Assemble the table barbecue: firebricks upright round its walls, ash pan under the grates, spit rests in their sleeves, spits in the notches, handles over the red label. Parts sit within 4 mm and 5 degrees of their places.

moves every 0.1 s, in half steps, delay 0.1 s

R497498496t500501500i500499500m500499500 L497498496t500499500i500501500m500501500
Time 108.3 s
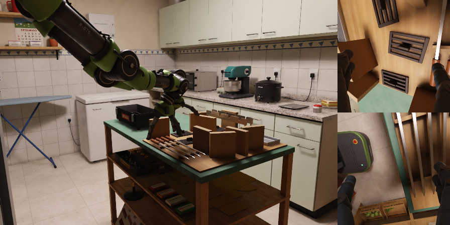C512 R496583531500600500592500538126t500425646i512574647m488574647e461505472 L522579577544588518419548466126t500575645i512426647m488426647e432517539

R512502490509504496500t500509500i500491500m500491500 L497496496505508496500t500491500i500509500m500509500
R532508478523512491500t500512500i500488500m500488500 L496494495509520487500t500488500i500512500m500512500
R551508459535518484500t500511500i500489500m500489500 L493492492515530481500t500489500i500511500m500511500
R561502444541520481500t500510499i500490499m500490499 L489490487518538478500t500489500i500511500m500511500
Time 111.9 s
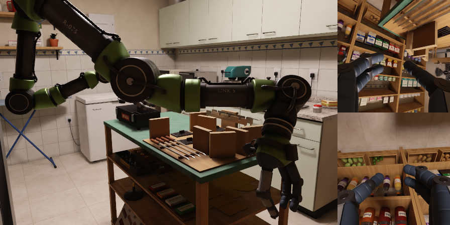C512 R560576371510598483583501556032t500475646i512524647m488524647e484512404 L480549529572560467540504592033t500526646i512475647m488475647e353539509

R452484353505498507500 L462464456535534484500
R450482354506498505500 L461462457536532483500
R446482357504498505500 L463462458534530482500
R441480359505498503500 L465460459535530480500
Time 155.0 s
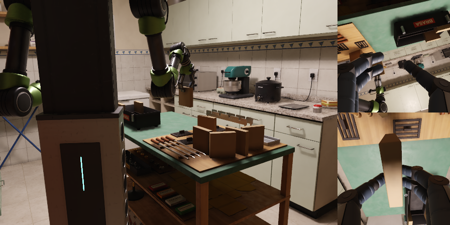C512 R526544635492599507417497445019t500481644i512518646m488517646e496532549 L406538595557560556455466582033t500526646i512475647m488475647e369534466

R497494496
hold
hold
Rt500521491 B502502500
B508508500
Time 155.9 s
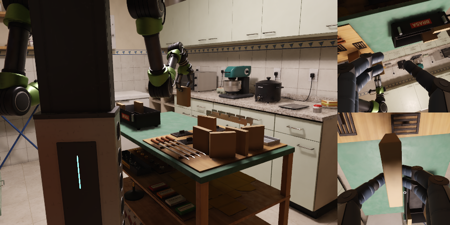C512 R521544639492599507416497445019t500481644i512518646m488517646e489532554 L401538599557560556455465582033t500526646i512475647m488475647e363534472

R494496503 B543546499
B546549499
B546550499
B545549499
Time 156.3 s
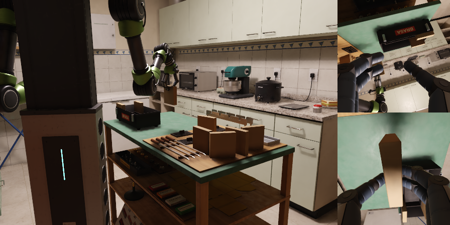C512 R501544656492599507416497445019t500481644i512518646m488517646e470532570 L380538617557560556455466583033t500526646i512475647m488475647e343534488

B543546499
B538541499
R500494496 B532535499
B525527500
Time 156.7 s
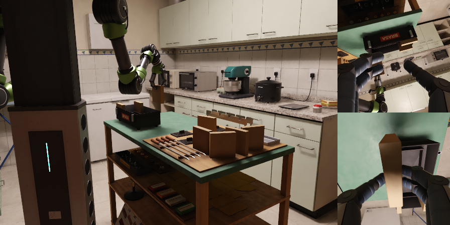C512 R481544672492599506416497446019t500481644i512518646m488517646e451532587 L360538634558560556455466583033t500526646i512475647m488475647e323534505

B517518500
B508509500
hold
hold
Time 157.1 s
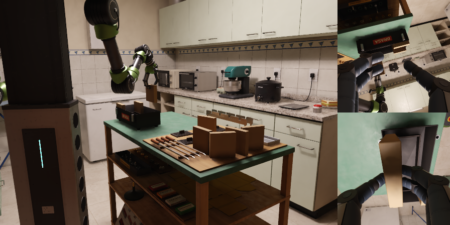C512 R472544680493600506416497446019t500481644i512518646m488517646e442532594 L351538641558560556455466583033t500526646i512475647m488475647e314533512

hold
hold
hold
hold
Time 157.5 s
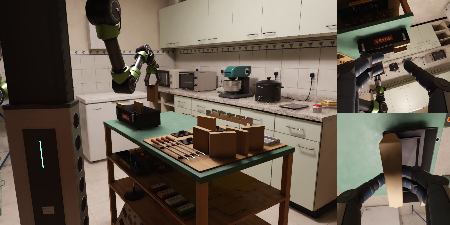C512 R474544679492599507416497446019t500481644i512518646m488517646e442532594 L353538640557560556455466583033t500526646i512475647m488475647e315534512

hold
hold
hold
hold
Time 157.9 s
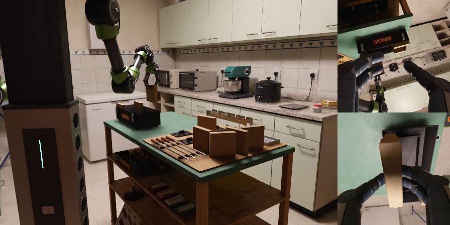C512 R473544680492599507416497446019t500481644i512518646m488517646e442532594 L352538641557560556455466583033t500526646i512475647m488475647e314534513

hold
hold
hold
R500508500
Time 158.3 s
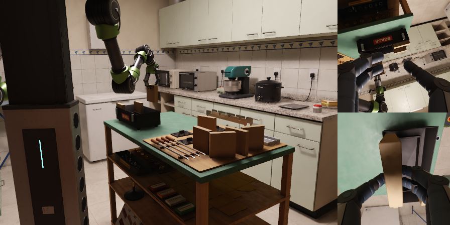C512 R473544679492599507416497446019t500481644i512518646m488517646e442532594 L352538641557560556455466583033t500526646i512475647m488475647e314534513

R502522501
R504536502
R505538503
R504528502
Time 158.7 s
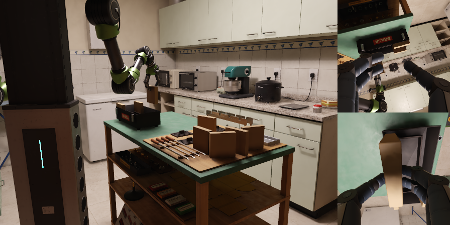C512 R473548680492599507416497446019t500481644i512518646m488517646e442532593 L352538641557560556455466583033t500526646i512475647m488475647e314534512

hold
hold
Rt500520492i500480491
hold
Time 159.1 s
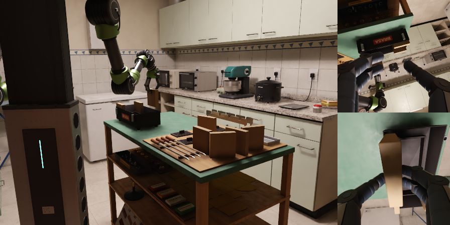C512 R474552681492599506416497446019t500481644i512518646m488517646e442533592 L352538641557560556455466583033t500526646i512475647m488475647e314534513

hold
R497526494502498496500
R495556493504498493500
R496572491505498491500
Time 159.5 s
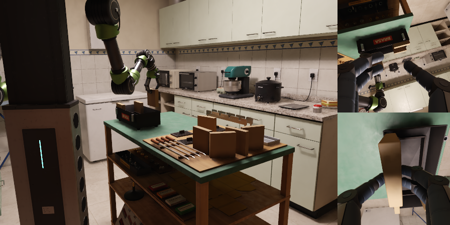C512 R474552681492599507416497446019t500481645i512517646m488517646e442533592 L352538641557560556455466583033t500526646i512475647m488475647e314534513

R499566493505500491500
R503556495505500494500
R505552496
R503552495
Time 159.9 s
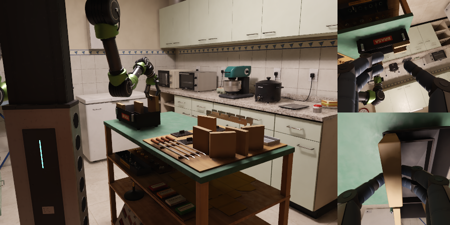C512 R474564680497600509416502445019t500481645i512517646m488517646e439535586 L352538641557560556455466583033t500526646i512475647m488475647e314534513

R502552496499500502500
R501550498498500504500
R504546500497500505500
R504542500496500507500
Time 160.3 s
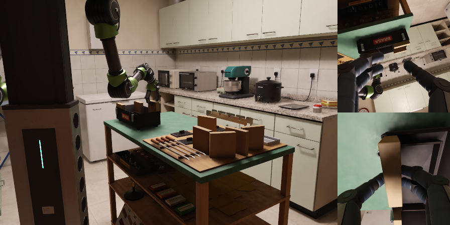C512 R475573680496600509416502445019t500481645i512517646m488517646e439536584 L352538641557560556455466583033t500526646i512475647m488475647e314534513

R504536500
R503522499497500505500
R501510498
R499500497
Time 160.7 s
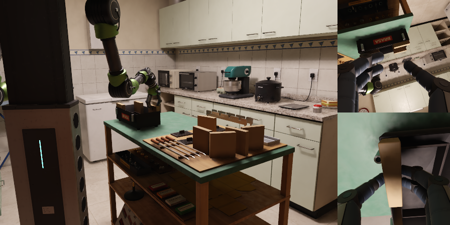C512 R475580680493599507416498445019t500481645i512517646m488517646e440536584 L352538641557560556455466583033t500526646i512475647m488475647e314534513

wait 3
R499500497t500516494i500486494m500485494
Rt500505498i500495498m500495498
Rt500499500i500501500m500501500
Rt500498500i500502500m500502500
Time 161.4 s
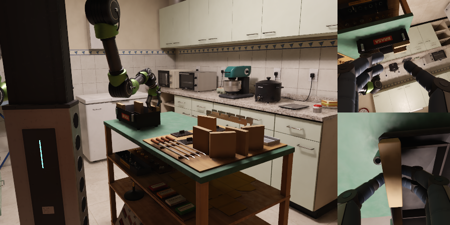C512 R475580680492599507416497445020t500481645i512518646m488517646e440536585 L352538641557560556455466583033t500526646i512475647m488475647e314534513

Rt500497500i500503500m500503500
Rt500497500i500503500m500503500
Rt500497500
Rt500499500
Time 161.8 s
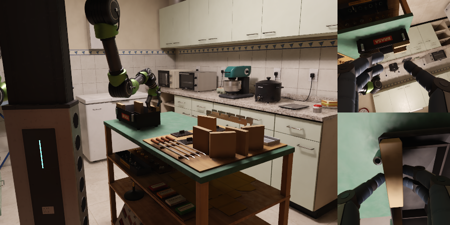C512 R475581680492599507416497445026t500477645i512521646m488521646e440536585 L352538641557560556455466583033t500526646i512475647m488475647e314534513

Rt500499500i500502500m500502500
R499496497i500502500m500502500
R499494497t500499500m500502500
R499482497
R499462497i500501500
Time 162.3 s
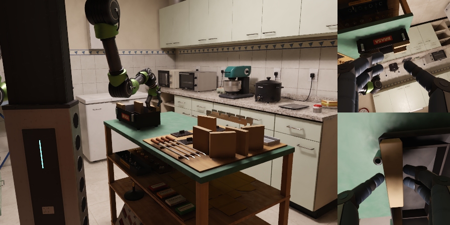C512 R475580680492599507416497445031t500475645i512524646m488523646e440536585 L352538641557560556455466583033t500526646i512475647m488475647e314534513

R503428495500502500500
R508404484500506500500
R525410452501518498500
R543436417500530500500
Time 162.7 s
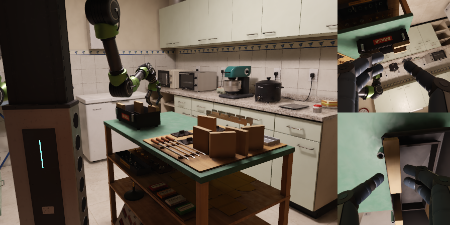C512 R476570679492599507416497446032t500475645i512524646m488524646e440535586 L352538641557560556455466583033t500526646i512475647m488475647e314534513

R559466386498542499500
R567484372500548500500
R569494367498550499500
R570498365500550500500
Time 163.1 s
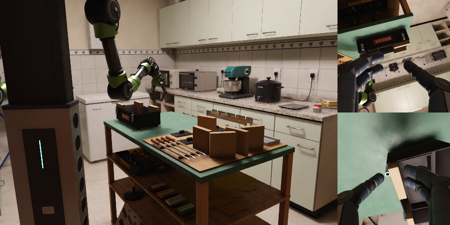C512 R485564663494599509406498466032t500475645i512524646m488524646e440538578 L352538641557560556455466583033t500526646i512475647m488475647e314534513

R572500366498550499500
R572500366498550499500
R572500366498550499500
R570498365499550497500
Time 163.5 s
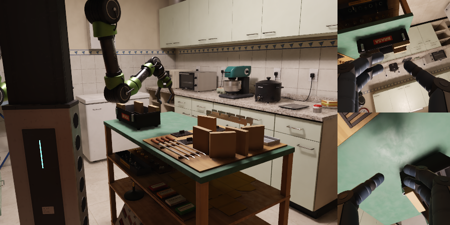C512 R496564642497599510400498492032t500475645i512524646m488524646e439540568 L352538641557560556455466583033t500526646i512475647m488475647e315534513

R570498365499550497500
R570498365499550497500
R570500365498550499500
R572500366498552499500
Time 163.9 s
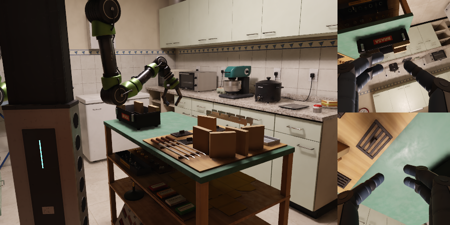C512 R507564621500599511402498519032t500475645i512524646m488524646e436541560 L352538641557560556455466583033t500526646i512475647m488475647e315534513

R572500366498552499500
R572500366498552499500
R572500366498550499500
R572498366498550499500
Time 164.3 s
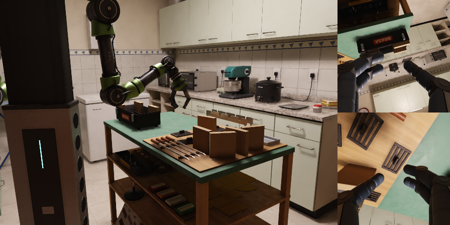C512 R518564600503599510411498546032t500475645i512524646m488524646e435541558 L352538641557560556455466583033t500526646i512475647m488475647e315534513

R572498366498550499500
R572498366498550499500
R572500366496550498500
R572500366496550498500
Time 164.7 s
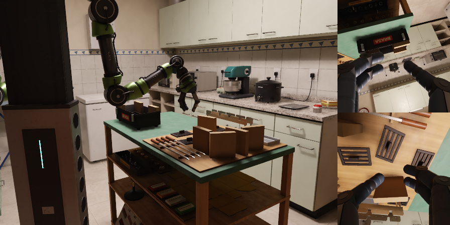C512 R530564580505599509426498568032t500475645i512525646m488524646e439541557 L352538641557560556455466583033t500526646i512475647m488475647e315534513

R571500368496550498500
R573498369498550499500
R572498366498552499500
R572498366498552499500
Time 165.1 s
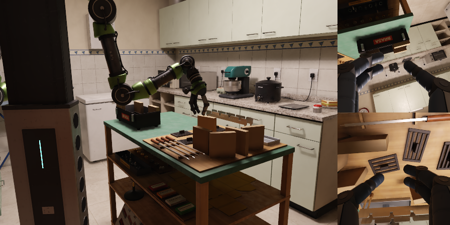C512 R541564559508599506447499585032t500475645i512525646m488524646e447540557 L352538641557560556455466583033t500526646i512475647m488475647e315534513

R572498366498550499500
R571498368496550498500
R571498368496550498500
R567498375496548498500
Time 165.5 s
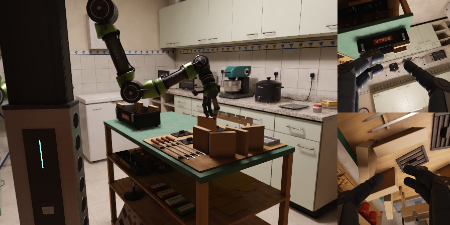C512 R552564538509600504472499596032t500475645i512525646m488524646e459537554 L352538640557560556455466583033t500526646i512475647m488475647e315534513

R549496406498536499500
hold
hold
hold
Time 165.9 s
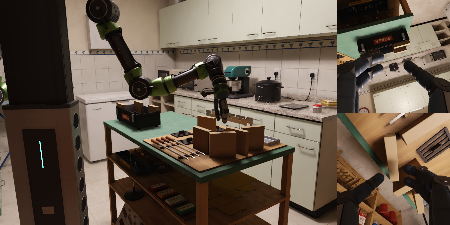C512 R560564524510600501491500600032t500475645i512525646m488524646e470533550 L352538640557560556455466583033t500526646i512475647m488475647e315534513

hold
hold
R498500499
hold
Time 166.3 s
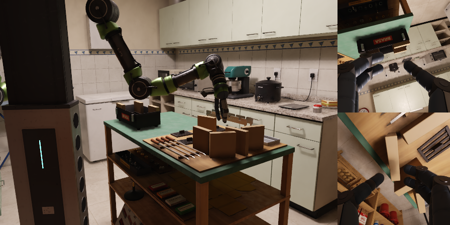C512 R560564524510600501491500600032t500475645i512525646m488524646e470532550 L352538640557560556455466583033t500526646i512475647m488475647e315534513

R500500500
R499502502
hold
hold
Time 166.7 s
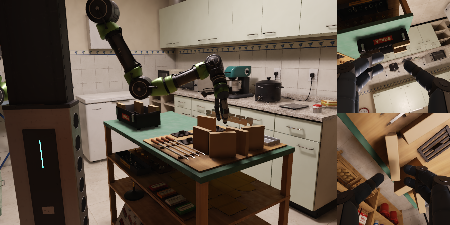C512 R560564524510600501491500600032t500475645i512525646m488524646e471532550 L352538640557560556455466583033t500526646i512475647m488475647e315534513

hold
hold
R498538499501500498500
R496574500
R494592499
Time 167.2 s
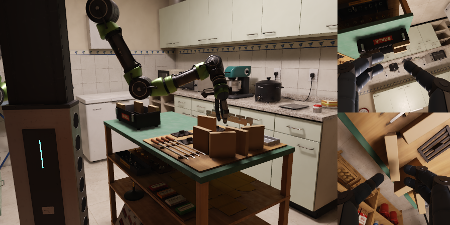C512 R560565524510599501491500600032t500475645i512525646m488524646e470533550 L352538640557560556455466583033t500526646i512475647m488475647e315534513

R496582500499498497500
R496564500
R497548501
R497530501
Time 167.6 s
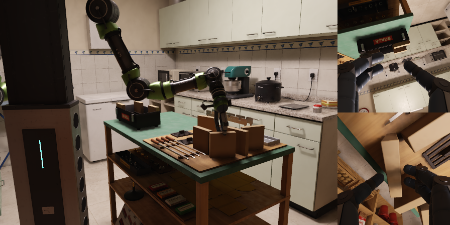C512 R560579524511599501491500600032t500475645i512525646m488524646e467534550 L352538640557560556455466583033t500526646i512475647m488475647e315534513

hold
hold
hold
hold
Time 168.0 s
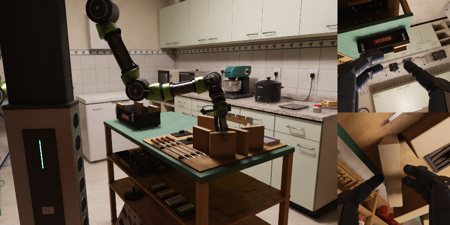C512 R560583524511599501490500600032t500475645i512525646m488524646e466534550 L352538640557560556455466583033t500526646i512475647m488475647e315534513

hold
hold
R496496498
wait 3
Rt500503500i500496500m500497500
Rt500509500i500495500m500496500
Rt500504500m500496500
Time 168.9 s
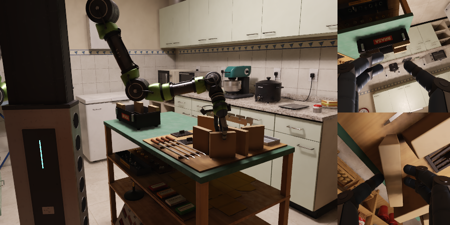C512 R560583524511599501490500600031t500476645i512524646m488524646e466534550 L352538640557560556455466583033t500526646i512475647m488475647e315534513

Rt500504500i500495500m500496500
Rt500497500i500495500m500496500
Ri500495500m500496500
Rt500505499i500496499m500497499
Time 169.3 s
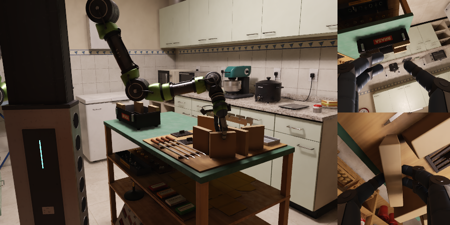C512 R560583524511599501490500600023t500479645i512519647m488519646e466534550 L352538640557560556455466583033t500526646i512475647m488475647e315534513

Rt500518494i500490496m500491497
R498498499t500527487i500483492m500484493
Rt500526487i500481491m500482492
Rt500524489i500480492m500481493
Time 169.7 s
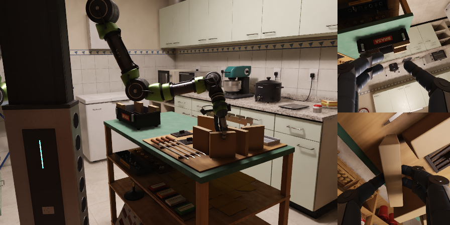C512 R560583524511599501490500600019t500482644i512518647m488518646e466534550 L352538640557560556455466583033t500526646i512475647m488475647e315534513

hold
R497492501m500480492
R498480499
R498460499
R498422499
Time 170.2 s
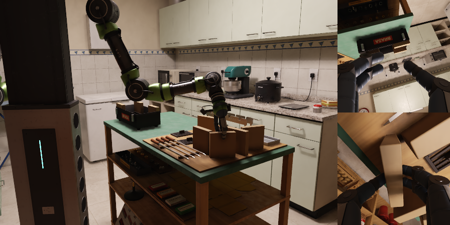C512 R560582524511599501490500600019t500482644i512518646m488518646e466534550 L352538640557560556455466583033t500526646i512475647m488475647e315534513

R498390499
R498362499
R497354501
R494352503
